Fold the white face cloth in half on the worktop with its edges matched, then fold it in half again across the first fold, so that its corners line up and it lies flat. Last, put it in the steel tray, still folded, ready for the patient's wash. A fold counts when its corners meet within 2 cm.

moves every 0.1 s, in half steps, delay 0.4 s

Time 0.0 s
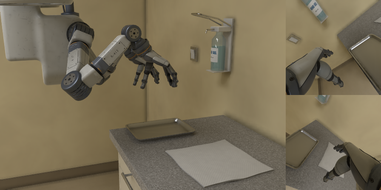C515 R515564536500600500594500533096t515488623i521606624m504606625r487607622l472604602e445558508 L503582626499600500406499466096t515512623i521394624m504394625r487393622l472396602e443578653

hold
R500504500 L500504500
R500514500e500516500 L500516500e500516500
R500530500e502530499 L500530500e502532501
R500542500e500542500 L500542500e500542500
R500550500e495546503 L500550500e496544501
R500550500e495546503 L500550500e495546503
R500546500e498544501 L500546500e498542501
R500542500e500542500 L500542500e498540499
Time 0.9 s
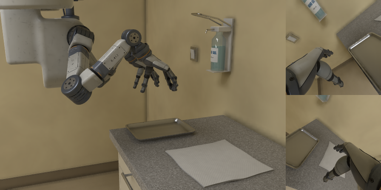C515 R515568536500600500594500534096t515488623i521606624m504606625r487607622l472604602e444562508 L503587626499600500406499466096t515512623i521394624m504394625r487393622l472396602e443582653

R500540500e500540500 L500540500e500542500
R500538500e500540500 L500538500e501540498
R500540500e500540500 L500540500e500540500
R500538500e500538500 L500538500e500538500
R500536500e501538498 L500536500e502538501
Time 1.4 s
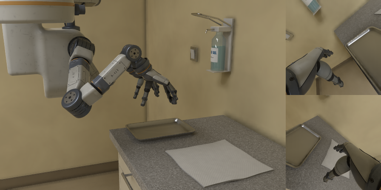C515 R515582536500600500594500534096t515488623i521606624m504606625r487607622l472604602e444576508 L503601626499600500406499466096t515512623i521394624m504394625r487393622l472396602e442596653

R500532500e505536497 L500532500e507538498
R500520500e507526496 L500520500e509528497
hold
hold
hold
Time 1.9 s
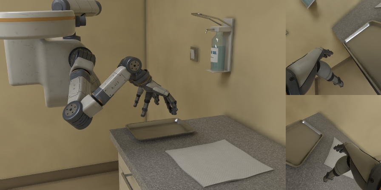C515 R515593536500600500594500534096t515488623i521606624m504606625r487607622l472604602e444587508 L503611626499600500406499466096t515512623i521394624m504394625r487393622l472396602e442607653

hold
hold
hold
R501500502500498500500 L500500500
R504502507500494500500
R506502514502492501500
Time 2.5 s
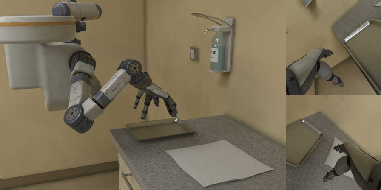C515 R515593536500600500594500533096t515488623i521606624m504606625r487607622l472604602e445588508 L503612626499600500406499466096t515512623i521394624m504394625r487393622l472396602e443608653

R508504521502488501500
R510504528504482501500e518500501
R512504535504478501500e524500503
R513504539504476501500e525496501
R512506543504474501500e525494501
R513506546504472501500e527492500
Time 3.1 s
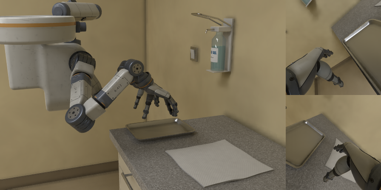C515 R516594539500600501592500539096t515488623i521606624m504606625r487607622l472604602e446587507 L503612626499600500406499466096t515512623i521394624m504394625r487393622l472396602e443608653

R513506548504470501500e531490501
R510508549506468502500
R510508551506468502500
R508508550504466501500
R505510545503468503500
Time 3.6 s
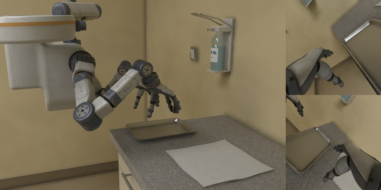C515 R519595550498600504580500560096t515488623i521606624m504606625r487607622l472604602e454585507 L503612626499600500406499466096t515512623i521394624m504394625r487393622l472396602e443608653

R504512541503470503500
R506514535503472503500e530474498
R506516529503474503500e526466495
R506516521503476505500e524466497
R507518512503480505500e520464496
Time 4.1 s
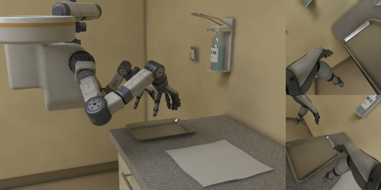C515 R521598563493600506558499582096t515488623i521606624m504606625r487607622l472604602e463580507 L503612626499600500406499466096t515512623i521394624m504394625r487393622l472396602e443608653

R510520503501484502500e516462494
R511520493501490502500e511462493
R513520483501494502500e507460492
R514522475499498502500e503460490
R517522465e500462492
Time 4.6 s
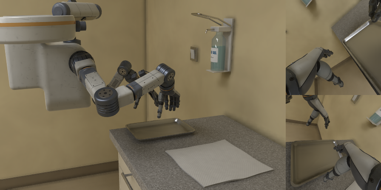C515 R523602570488599505537500593096t515488623i521606624m504606625r487607622l472604602e471571507 L503612626499600500406499466096t515512623i521394624m504394625r487393622l472396602e443608652

R520520456500504500500e495462490
R520520448498510499500e491462489
R518520439499512498500e487466488
R516518434499514498500e483470487
R515518429497516497500
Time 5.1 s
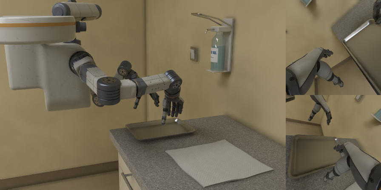C515 R527608564485599505532500595096t515488623i521606624m504606625r487607622l472604602e472559504 L503612626499600500406499466096t515512623i521394624m504394625r487393622l472396602e443608653

R514516427497518495500
R510516424495518494500
R506514423495520494500
R504514424495520494500e476488491 Le500500500
R501514427495518494500
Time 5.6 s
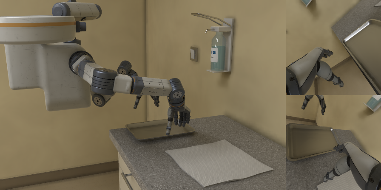C515 R532613546489599505544500590096t515488623i521606624m504606625r487607622l472604602e468551501 L503612626499600500406499466096t515512623i521394624m504394625r487393622l472396602e443608653

R498514422496520493500
R492514429495518494500
R491512441495514496500e479496492
R492510450497514497500e483504493
R492508456497512497500
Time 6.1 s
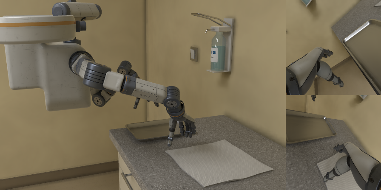C515 R534616528494600504558500581096t515488623i521606624m504606625r487607622l472604602e463548499 L503612626499600500406499466096t515512623i521394624m504394625r487393622l472396602e443608653

R492508464497510497500
R494506471498508499500
R496504480498504499500
R497504491498502499500
R499502498
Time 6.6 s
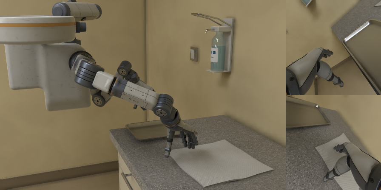C515 R532619512499600501570500572096t515488623i521606624m504606625r487607622l472604602e458547498 L503612626499600500406499466096t515512623i521394624m504394625r487393622l472396602e443608653

R500500500
hold
hold
R499512502498500499500t500511501i500489501m500488500r500488500l500491504
R499524502496500501500t500511503i500495502m500497501r500494500l500496502
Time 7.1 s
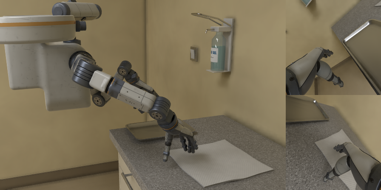C515 R531621507500600500573500569096t515488623i521606624m504606625r487607622l472604602e456546498 L503612626499600500406499466096t515512623i521394624m504394625r487393622l472396602e443608653

R499526502495500503500t500505501i500497500m500497500l500499500
R500518500496500501500t500503499i500497499m500496499r500496500l500497502
R500510500t500500499i500496499m500497499r500495500
Rt500501499i500500499m500495500
Rt500503500i500501500m500498500r500497500l501497501
Rt500519500i500491501m500494500r500496500l501497501
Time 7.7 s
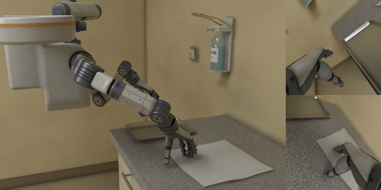C515 R531625507499600497573503569087t515497625i521598626m504600626r487600622l472600604e458547498 L503612626499600500406499466096t515512623i521394624m504394625r487393622l472396602e443608653

Rt500501500i500499500m500499500r500499500l501500500
R501506498t500495499i500500499m500499500r500502500l500502499
R499510498498500501500
R500512500t500496500
R500500500500500500500i500501500m500500501
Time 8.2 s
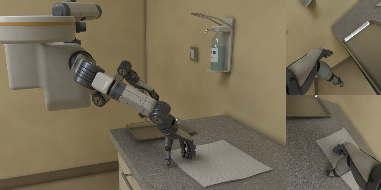C515 R531626507500600496573503569069t515509625i521592626m504594625r488592622l473594607e458547498 L503612626499600500406499466096t515512623i521394624m504394625r487393622l472396602e443608653

hold
hold
hold
hold
Rm499501500
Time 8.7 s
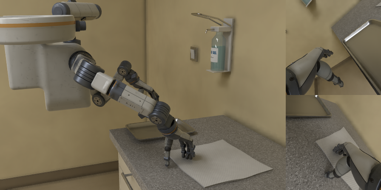C515 R531626507500600496573502569080t515499624i521594625m504594625r488595622l473592608e458547498 L503612626499600500406499466096t515512623i521394624m504394625r487393622l472396602e443608653

R492502500498498501500
R477502501
R459502504499500502500
R446502505i500499500m501499501
R439502507
R438502506
R440502505m501498500
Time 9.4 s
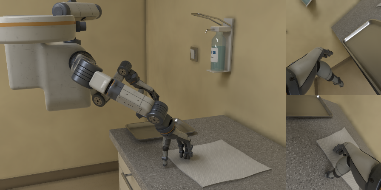C515 R528626507500600495572503569081t515499624i521595625m503596625r488595622l473592608e456546497 L503612626499600500406499466096t515512623i521394624m504394625r487393622l472396602e443608653

R448502505
R461502505
R480502502
Rm501498500
hold
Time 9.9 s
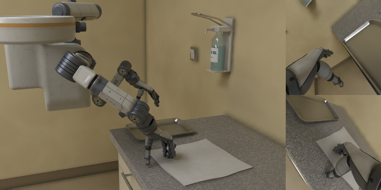C515 R512626509500600495572503569080t515499624i521594625m504595626r488595622l473592608e444540496 L503612626499600500406499466096t515512623i521394624m504394625r487393622l472396602e443608653

hold
R505476504 L493490517500514500500e498498527
R514454510 L485478535500528500500e500494556
R537458530 L481472542500534500500e500490569
R562476552m499501500 L482474540500534500500e500486571
R578492561502500501500 L484474541500534500500e497482572
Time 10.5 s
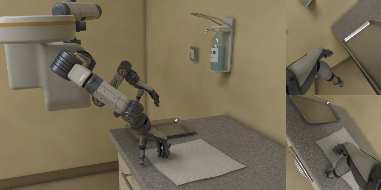C515 R509625509499600496572504569080t515499624i521594625m504594625r488595622l473592608e440538496 L503612626499600500405499467096t515512623i521394624m504394625r487393622l472396602e443608653

R578500561502500499500 L481474542500534500500e493478571
R577500565502500499500 L481472542500534500500e489474572
R575500562502502499500 L482474540500534500500e486470569
R577502563 L482474540499534502500e482468568
R579502563502500499500 L482474540499534502500e478464566
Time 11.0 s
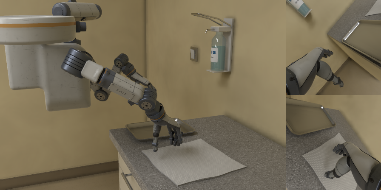C515 R523618521499600496572504569079t515499624i521594625m504594625r488595622l473592608e448537497 L498605637500600500400500499096t515512623i521394624m504394625r487393622l472396602e443605670

R579502563 L482474540500534500500e474462565
R575502562 L482474540500534500500e470460560
R573500562501500498500 L481472542499534502500e468458557
R567500556e562532546 L482474540499534502500e469458549
R556500544502500499500 L483476537498532499500e473470536
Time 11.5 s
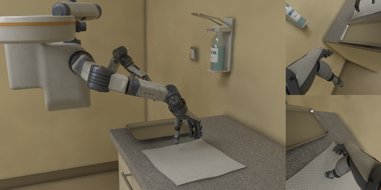C515 R544618538499600498572502569080t515499624i521594625m504594625r488595622l473592608e466550501 L493597649500600500405500531096t515512623i521394624m504394625r487393622l472396602e438597689

R540500533 L486478531498526499500
R520502516 L492488519500516500500
R507500504 L498496508
hold
hold
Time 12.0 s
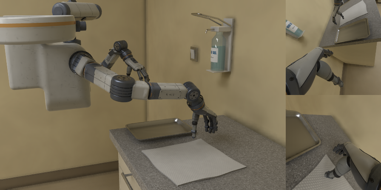C515 R562618553499600500572501569080t515499624i521594625m504594625r488595622l473592608e483562513 L488590659501600500419501559096t515512623i521394624m504394625r487393622l472396602e430586703

hold
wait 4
R491516503496494499500
R483532507494488500500
R483534507494486500500
R488524507496488501500
